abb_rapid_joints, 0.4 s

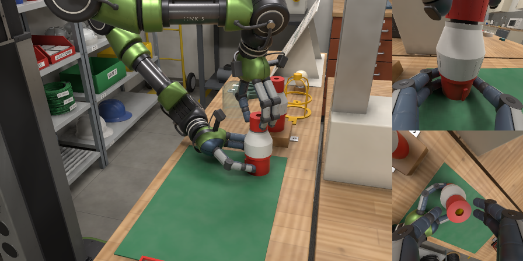R joints -25 40 48 25 -98 67, 621 48 134, 16 -14 -98, 74 -64 21, 56, tips 0 -38 145, 12 36 146, -12 35 147. L joints -14 8 45 124 -38 -38, 618 49 24, 96 -8 -26, -9 -100 0, 49, tips 0 33 145, 12 -34 146, -12 -34 146. Torso joints 828. Camera 789 -666 492, -36 81 -46, 92 38 -5
T_ROB_R: MoveAbsJ [-24.7,39.7,47.6,25.3,-98.3,66.9], vmax, fine, tool0;
T_ROB_R: g_MoveTo 55.9;
T_ROB_R: Set_thumb [0.0,-37.5,145.5];
T_ROB_R: Set_index [11.5,35.6,146.1];
T_ROB_R: Set_middle [-11.5,35.4,146.5];
T_ROB_L: MoveAbsJ [-14.3,7.7,44.8,124.3,-38.4,-38.3], vmax, fine, tool0;
T_ROB_L: g_MoveTo 49.0;
T_ROB_L: Set_thumb [0.0,32.5,144.8];
T_ROB_L: Set_index [11.5,-33.6,146.1];
T_ROB_L: Set_middle [-11.5,-33.5,146.3];
Set_torso [828.4];

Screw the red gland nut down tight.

T_ROB_R: MoveAbsJ [-26.1,43.8,40.0,2.8,-111.6,6.2], vmax, fine, tool0;
T_ROB_R: g_MoveTo 56.2;
T_ROB_R: Set_thumb [0.0,-37.2,145.8];
T_ROB_R: Set_index [11.5,36.0,146.2];
T_ROB_L: MoveAbsJ [-11.1,8.4,43.9,116.3,-43.9,-33.8], vmax, fine, tool0;
T_ROB_L: g_MoveTo 34.4;
T_ROB_L: Set_thumb [0.0,9.2,138.6];
T_ROB_L: Set_index [11.5,-12.9,141.5];
T_ROB_L: Set_middle [-11.5,-15.0,142.0];
